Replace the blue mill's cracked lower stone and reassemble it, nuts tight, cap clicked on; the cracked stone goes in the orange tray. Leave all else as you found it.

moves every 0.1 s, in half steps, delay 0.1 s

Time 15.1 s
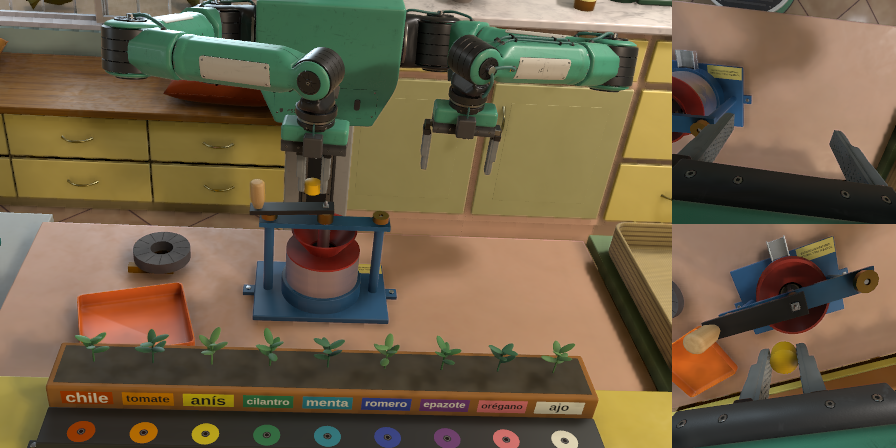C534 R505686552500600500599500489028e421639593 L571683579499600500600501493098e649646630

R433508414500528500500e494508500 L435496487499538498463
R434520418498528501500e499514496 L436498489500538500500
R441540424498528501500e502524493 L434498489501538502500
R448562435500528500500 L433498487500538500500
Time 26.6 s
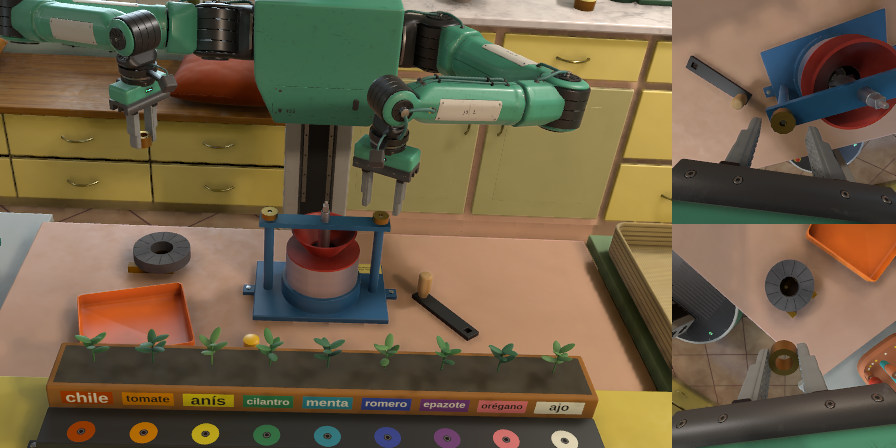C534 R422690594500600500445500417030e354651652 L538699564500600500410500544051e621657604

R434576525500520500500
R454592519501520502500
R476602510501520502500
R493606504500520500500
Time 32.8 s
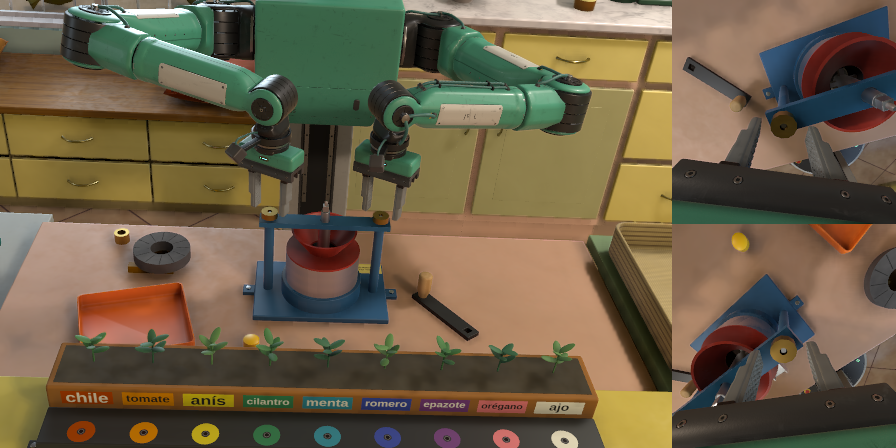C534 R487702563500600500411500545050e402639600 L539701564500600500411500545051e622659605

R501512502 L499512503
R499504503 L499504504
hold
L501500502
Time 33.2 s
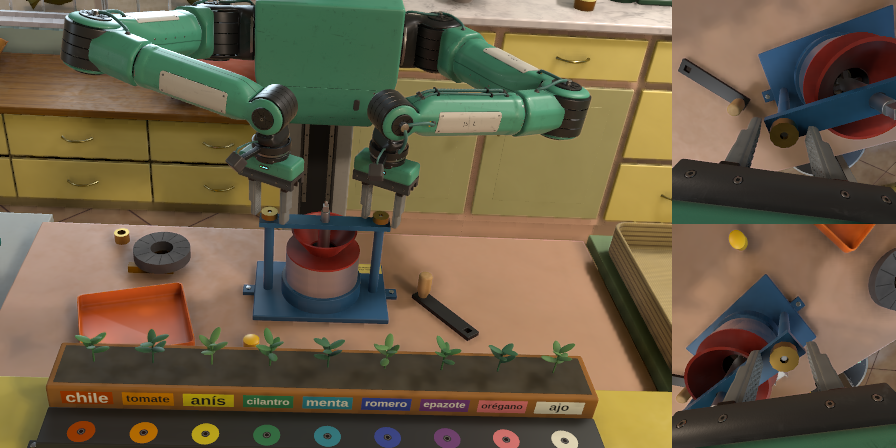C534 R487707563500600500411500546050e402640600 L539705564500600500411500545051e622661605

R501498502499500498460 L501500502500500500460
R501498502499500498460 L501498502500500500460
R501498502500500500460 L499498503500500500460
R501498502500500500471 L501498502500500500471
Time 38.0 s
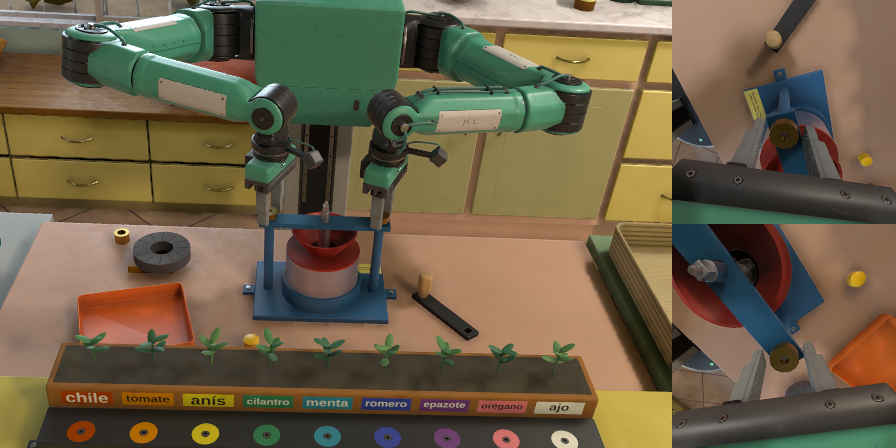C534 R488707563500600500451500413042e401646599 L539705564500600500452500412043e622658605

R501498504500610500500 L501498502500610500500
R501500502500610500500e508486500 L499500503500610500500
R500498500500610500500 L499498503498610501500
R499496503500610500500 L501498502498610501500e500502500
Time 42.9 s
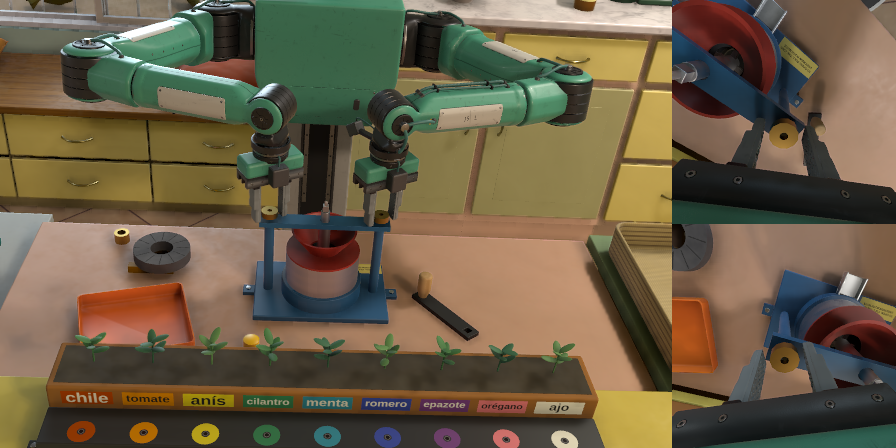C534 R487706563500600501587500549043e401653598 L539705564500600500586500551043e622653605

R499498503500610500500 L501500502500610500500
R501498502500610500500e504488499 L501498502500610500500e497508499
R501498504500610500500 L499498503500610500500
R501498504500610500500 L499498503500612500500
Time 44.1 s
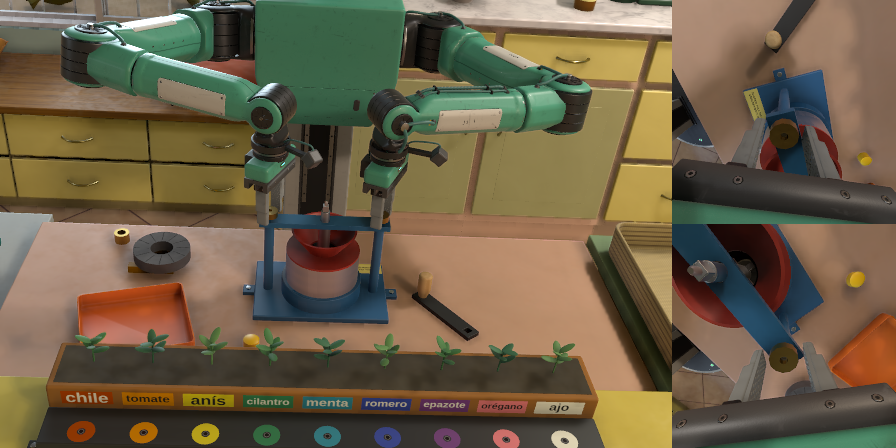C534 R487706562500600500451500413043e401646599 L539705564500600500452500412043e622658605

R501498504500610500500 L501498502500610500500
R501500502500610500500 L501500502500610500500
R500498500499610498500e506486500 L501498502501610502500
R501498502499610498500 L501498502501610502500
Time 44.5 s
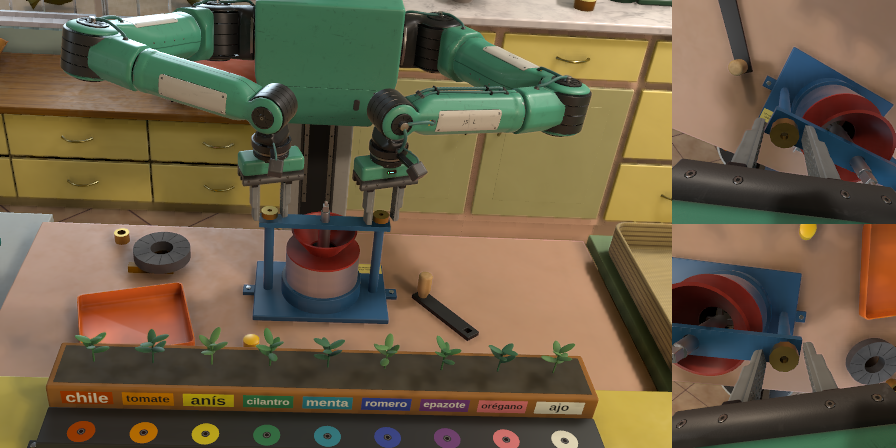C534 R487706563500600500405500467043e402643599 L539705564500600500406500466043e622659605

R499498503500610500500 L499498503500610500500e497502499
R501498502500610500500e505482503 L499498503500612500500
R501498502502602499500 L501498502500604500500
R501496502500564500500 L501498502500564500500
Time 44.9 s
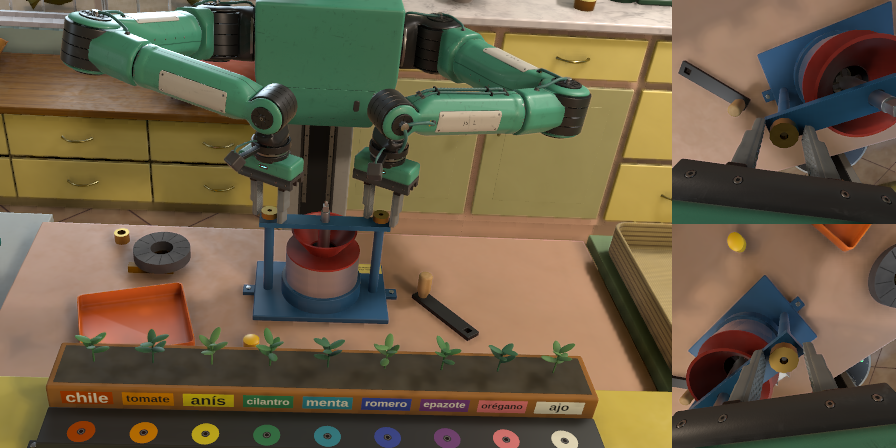C534 R487707563500600500418500557043e402640600 L539705564500600500417500556043e622660605

R499500503500524500500 L501500502500522500500
hold
R501498502500500500460 L499498503500500500460
R501498502500498500460 L499498503500500500460
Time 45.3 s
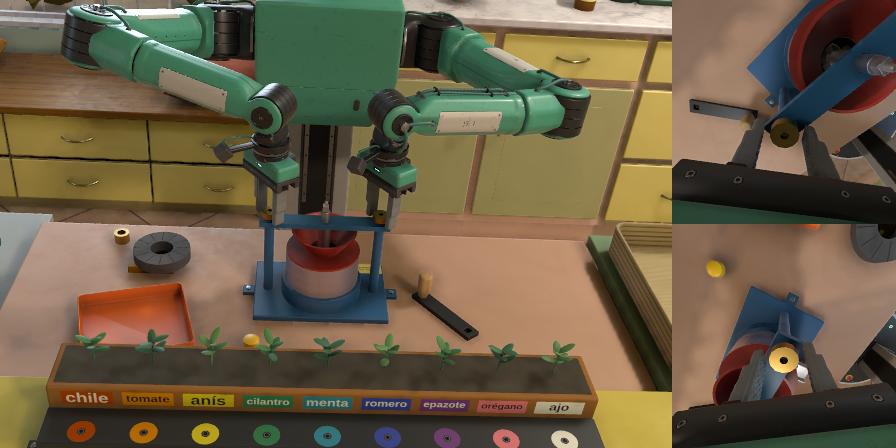C534 R487706563500600500438500578043e402638600 L539705564500600500436500577043e622660605

R501498502500498500461 L501498502500500500469
hold
R501498502500492500500 L501498502498492501500
R501498502500454500500 L501498502500452500500
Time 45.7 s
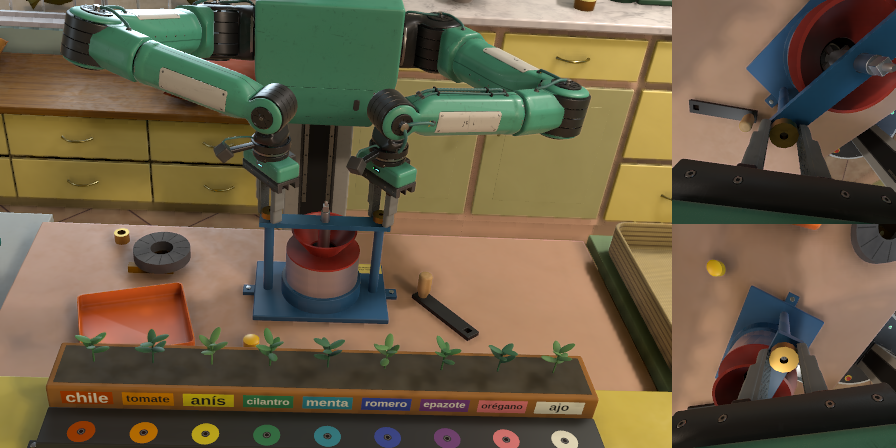C534 R487706563500600500437500578030e403638600 L539705564500600500437500577030e622660604

R501498502500414500500 L501498502500412500500
R501498502500394500500 L501498502500394500500e500496500
R499498503498390501500 L501498502500390500500
R499498503498390501500 L501498502499390498500
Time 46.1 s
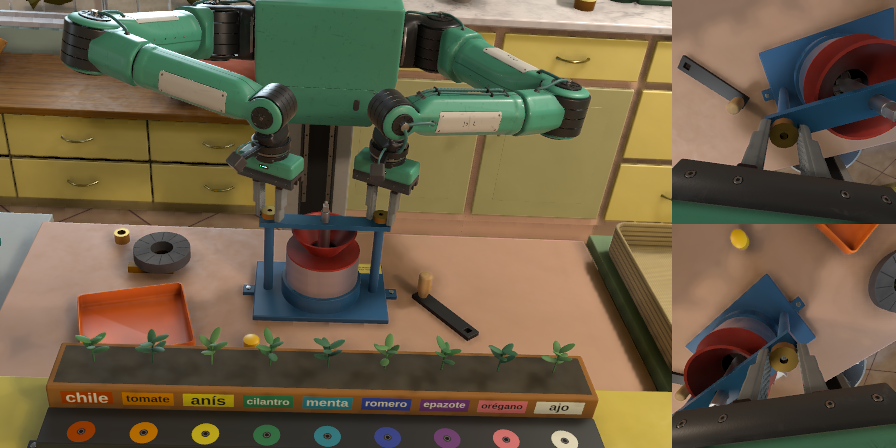C534 R487706563500600500406500534030e402641600 L539705564500600500406500533030e622660605

R501498502498390501500e499514498 L501498502499390498500e499494496
R501498502498390501500 L501498502499390498500
R501498502498390501500 L501498502499390498500
R501498502498388501500 L501498502499390498500e497494499
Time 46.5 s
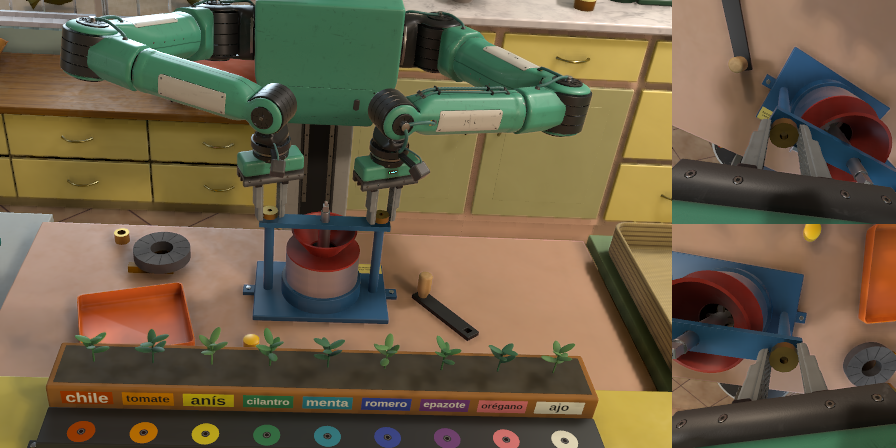C534 R487706563500600500411500454030e401644599 L539705564499600500412499453030e622659605

R499498503498388501500 L501498502499388498500
R499498503498390501500 L501498502499388498500e497494499
R499498503498390501500 L501498502501390497500
R499498503498390501500 L501498502501390497500e497494499
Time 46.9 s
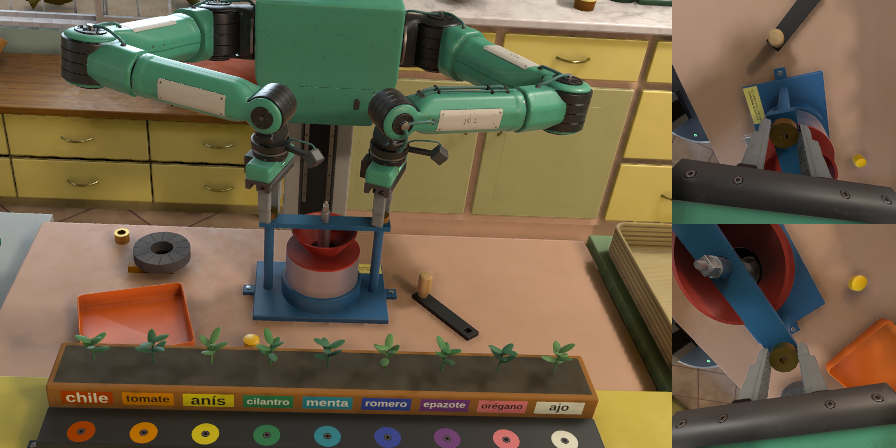C534 R487706563500600501475501403030e401647599 L539704564499600500476499403030e622658605

R499498503498390501500 L501498502501390497500
R499498503498390501500e501508497 L501498502502390499500e494492500
R499498503498390501500 L501498502502390499500
R499498503498390501500 L501498502502388499500
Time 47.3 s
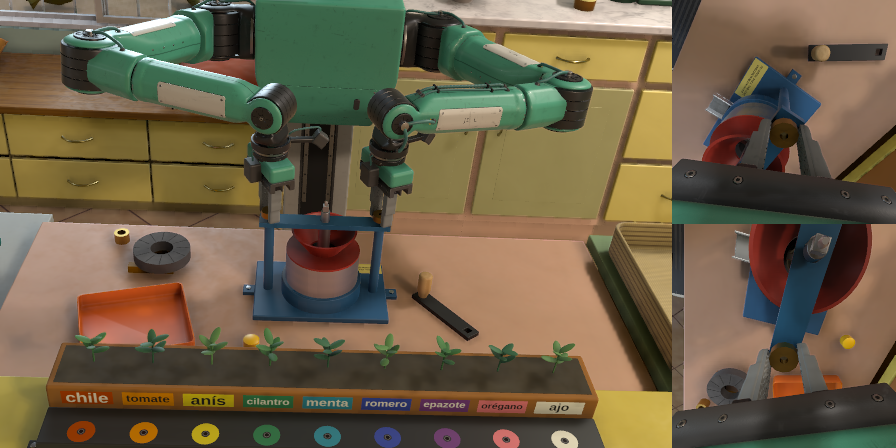C534 R488706563500600501555501416030e401649598 L539704564500600500555500417030e622656605

R499498503498390501500 L501498502500388500500e497494499
R499498503498388501500 L501498502500390500500
R499498503497388499500 L501498502500390500500e496490499
R499498503498390501500e498506501 L501498502500390500500
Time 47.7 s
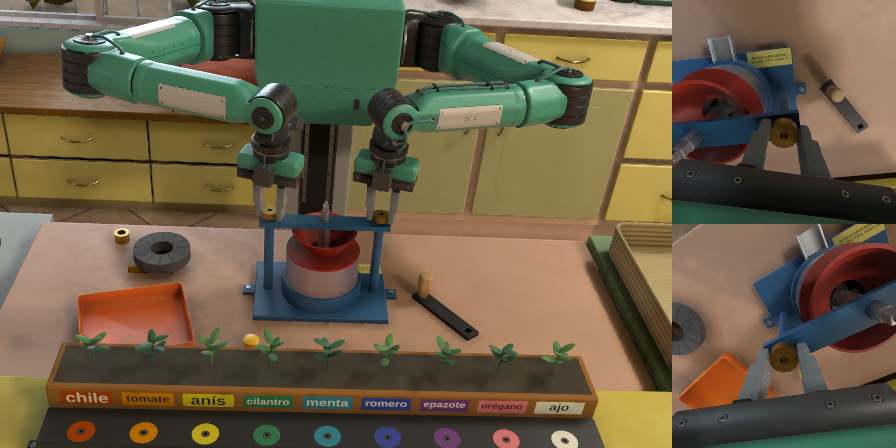C534 R488706563500600501599501484030e401651598 L539704564500600500599500485030e622655605

R499498503500390500500 L501498502500390500500
R499498503500390500500 L501498502500390500500
R499498503498398501500 L501498502500396500500
R499498503500436500500 L501498502500434500500
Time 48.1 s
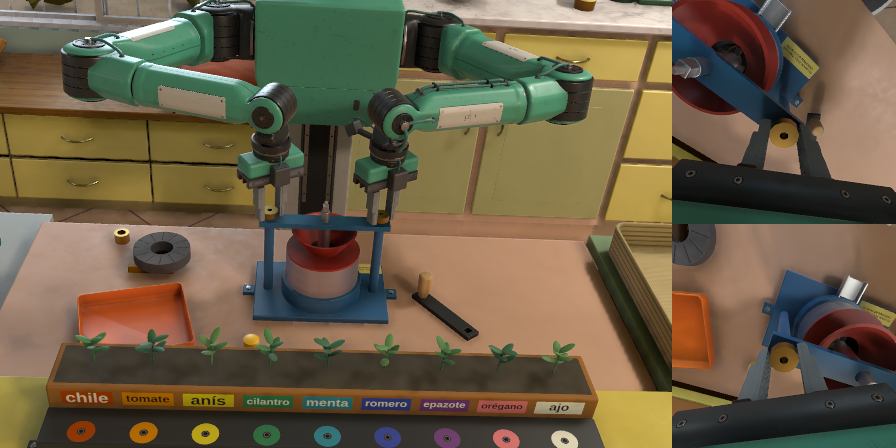C534 R488706563500600500578500562030e401653598 L539704564500600500578500563030e622653605

R499498503500476500500
hold
hold
R499498503500502500513 L501498502500500500512
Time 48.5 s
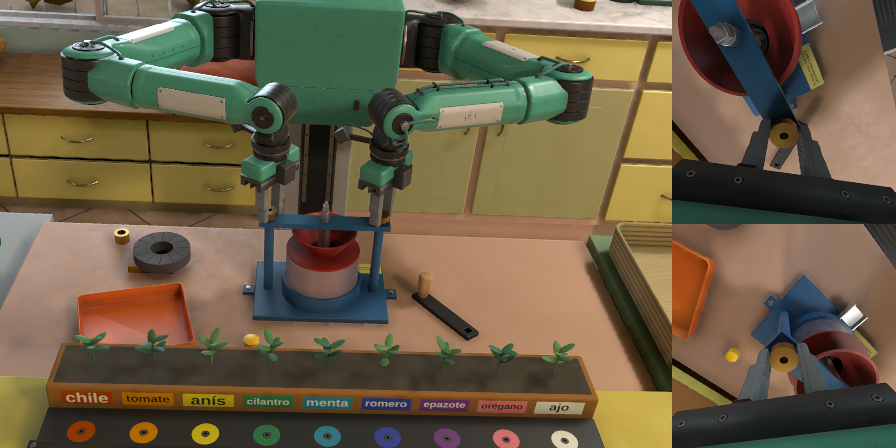C534 R488706563500600500557500582030e401654598 L539704564500600500557500582030e622653605

hold
hold
hold
R501498502500508500500 L501498502500508500500e495498497
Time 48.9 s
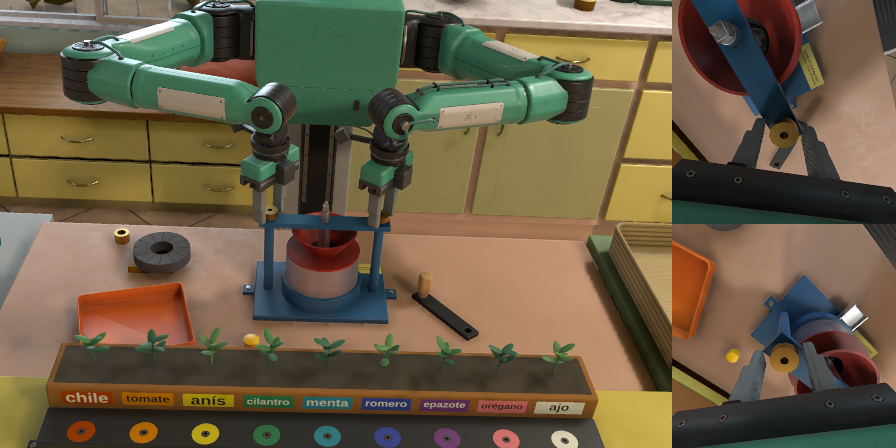C534 R487706563500600500557500582043e401654598 L539704564500600500556500583042e622653605

R501498502500546500500 L501498502500546500500e497498499
R501498502500588500500 L499498503500588500500
R501498502500606500500e504492499 L499498504500606500500
R501498502500610500500 L501498502500610500500
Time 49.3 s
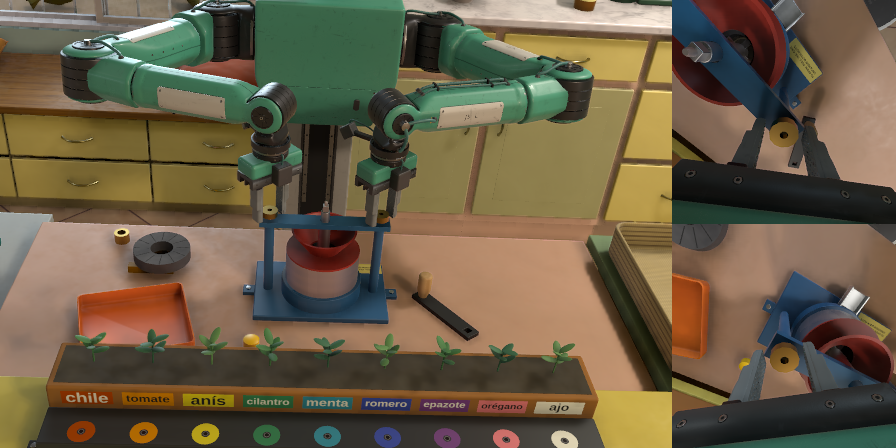C534 R487706563500600500582500558043e401654598 L539704564500600500581500559042e622653605

R499498503500610500500 L501500502500610500500
R499500503499610498500e501490502 L501500502500610500500e497508497
R501498502499610498500 L499498503500610500500
R501496502500610500500 L501496502500610500500
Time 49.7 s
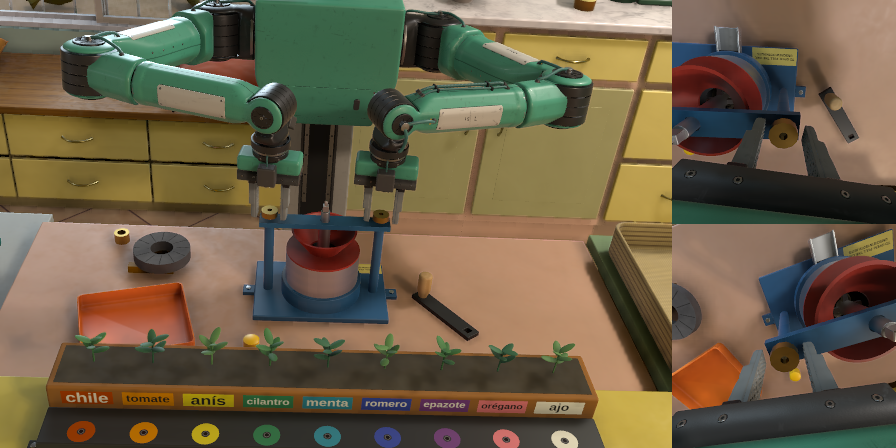C534 R487706563500600500599500489043e401651598 L539704564500600500600500491042e622655605

R501498502500610500500 L501498502500610500500e495504497
R501500502500610500500e501488502 L501500502500610500500
R499498503500610500500 L499498503500612500500
R501496502499610498500 L499498503500612500500
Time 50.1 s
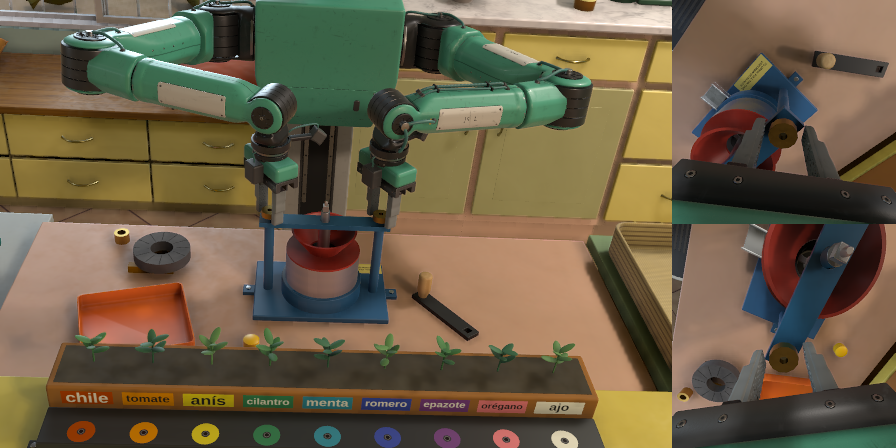C534 R487706563500600500551500414043e401649599 L539704564500600500552500414042e622656605

R501500504499610498500 L501498502500610500500
R501498502500610500500 L501498502500610500500e497506499
R501498502500610500500e503484501 L501498502500610500500
R501498502500610500500 L501498502500610500500
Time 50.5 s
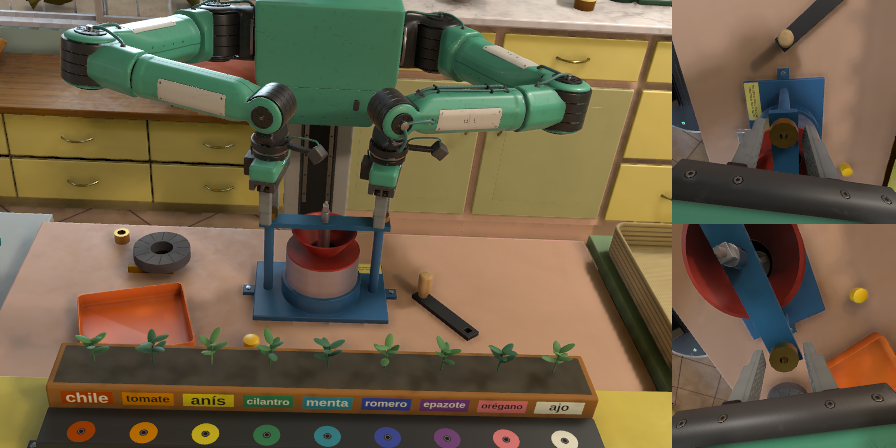C534 R487706563500600500470500404043e401647599 L539704564500600500471500404042e622658605

R499498503500610500500 L501498502500610500500
R499498503499612498500 L499500503501610502500
R501498502499612498500e503486501 L499498503501610502500e496506501
R501498502500610500500 L501498502500610500500
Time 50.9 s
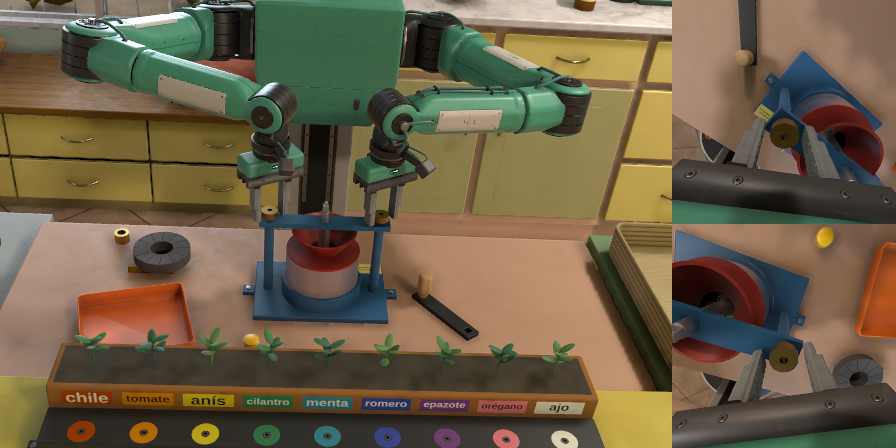C534 R487706563500600500409500458043e401644599 L539704564500600500410500457042e622659605

R501498502500610500500 L501498502500610500500
R501498502500610500500 L501498502500610500500e497502499
R501498502502610499500e506486500 L501498502500610500500
R501498502499602498500 L499498503501604502500
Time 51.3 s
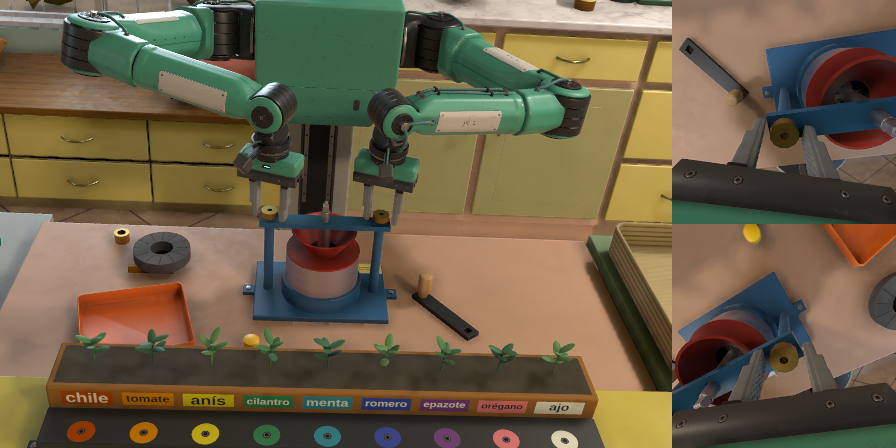C534 R487706563500600500408500539043e402641600 L539704564500600500407500537042e622660605

R499498503500564500500 L499498503501564502500
R499498503500522500500 L501500502500522500500
R501498502 L501498502
R501498502500500500460 L501498502498500501460
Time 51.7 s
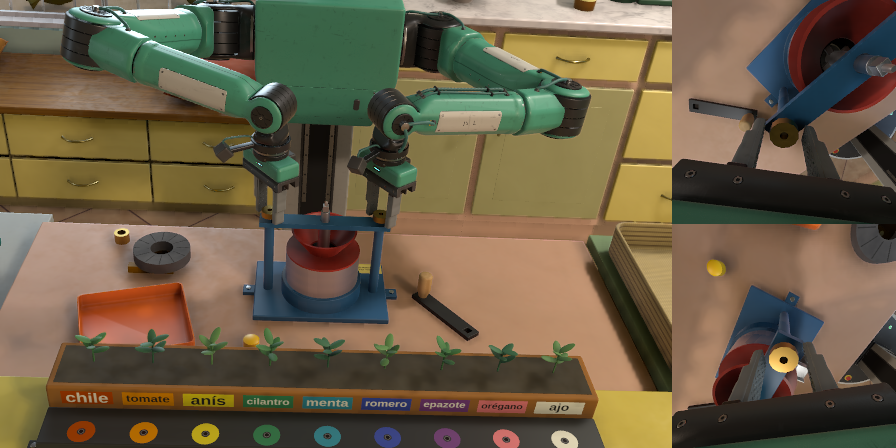C534 R487706563500600500437500578043e402639600 L539704564500600500436500577042e622660604

R501498502500500500460 L501498502498500501460
R501498502500500500460 L501498502500500500460
R501498502500500500490
R501498502500500500490
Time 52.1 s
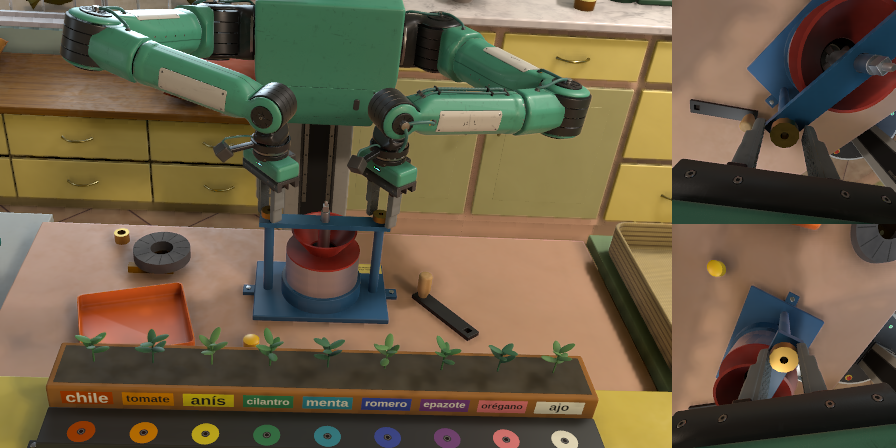C534 R487706563500600500437500578029e402639600 L539704564500600500437500577042e622660605

R501498502500500500490 L499498503500500500464
L501498502
hold
R501498502500492500500 L501498502500492500500
R501498502500454500500 L501498502500454500500
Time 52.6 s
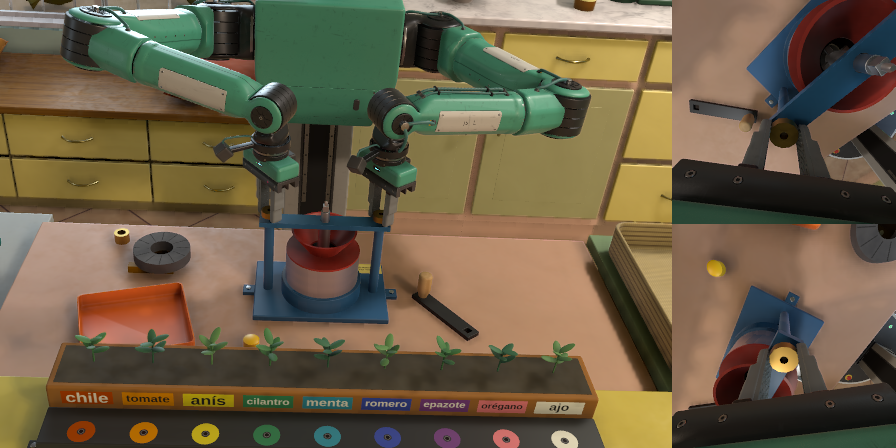C534 R487706563500600500437500578029e402639600 L539704564500600500437500577029e622660605

R501498502500412500500 L501498502500412500500
R501498502498394501500e499514496 L501498502500392500500e496496501
R501498502498390501500 L501498502499390498500
R501498502498390501500 L501498502499390498500
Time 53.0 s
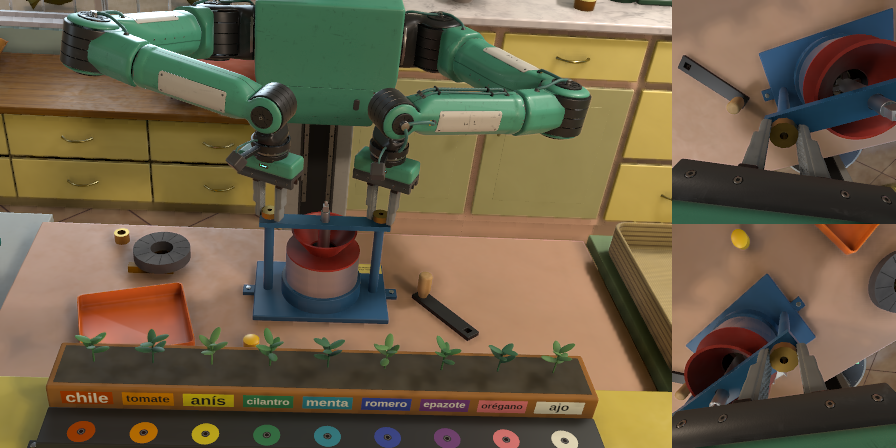C534 R487706563500600500406500534029e402641600 L539704564500600500405500533029e622660605

R499498503500390500500 L501498502500390500500e497498499
R499498503498390501500 L501498502499390498500
R499498503498390501500 L501498502499390498500e497494499
R499498503499390503500 L501498502499390498500
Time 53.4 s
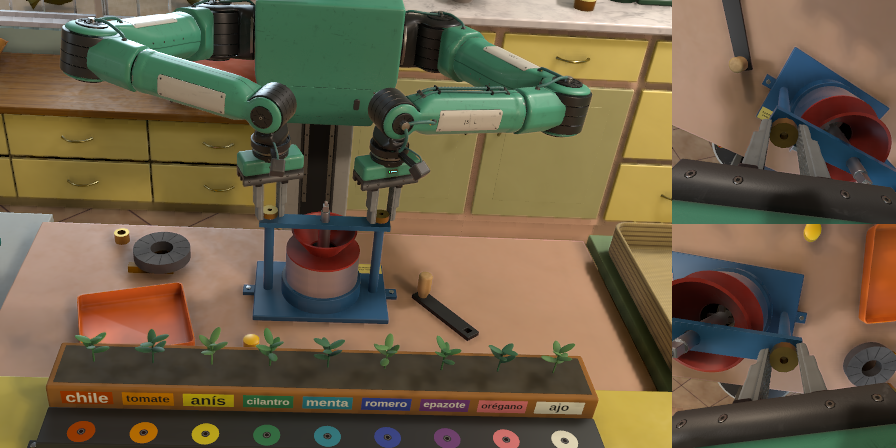C534 R487706563500600500411500454029e401644599 L539704564500600500412500452029e622659605

R499498503499388503500e503510497 L501498502499390498500e497492499
R499498503498388501500 L501498502500390500500
R499498503498390501500 L501498502500388500500
R499498503498390501500 L501498502499388498500e497494499
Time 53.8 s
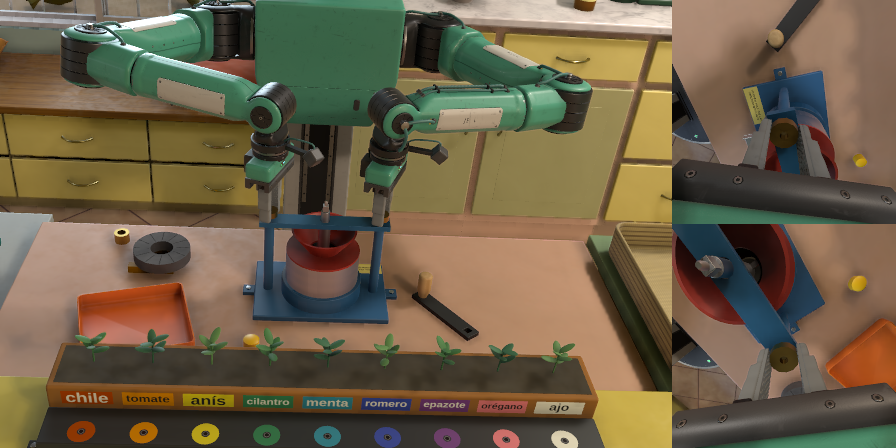C534 R488706563501600501475501403029e401647599 L539704564500600500476500403029e622658605

R499498503498390501500 L501498502500390500500
R499498503498390501500 L501498502500390500500e498490501
R499498503498390501500e503508497 L501498502502390499500
R499498503498390501500 L501498502502390499500
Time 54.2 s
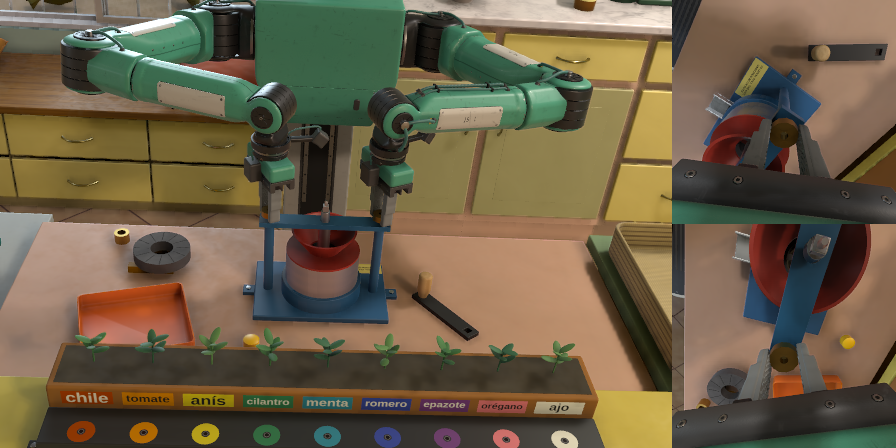C534 R488706563500600501546501411029e401650598 L539704564500600500547500412029e622656605

R499498503498390501500 L501498502500390500500
R499496503498390501500 L501498502499390498500
R499496503498388501500e500504500 L501496502499390498500
R499494503500388500500 L501494502500388500500e498490501
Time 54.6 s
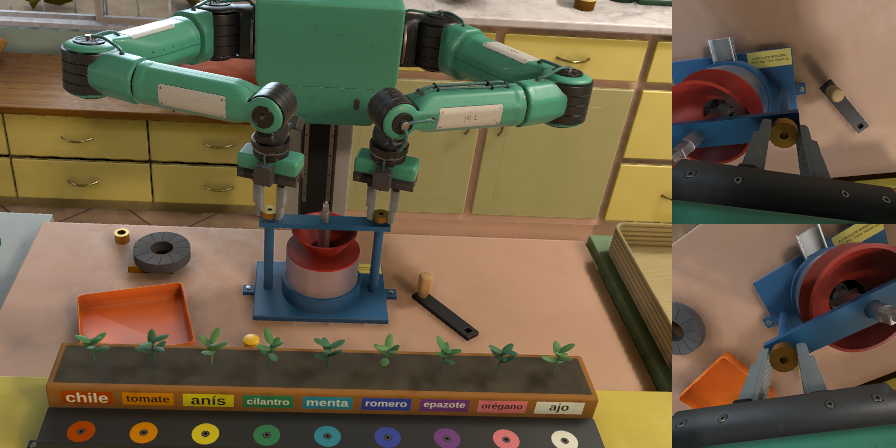C534 R488706563500600501596500473029e401652598 L539704564500600500597500475029e622654605

R499494503500390500500 L501494502500388500500
R499494503500390500500 L501494502499390498500
R501494502498398501500 L501496502499398498500
R501496502498436501500 L499494503500436500500e498490501
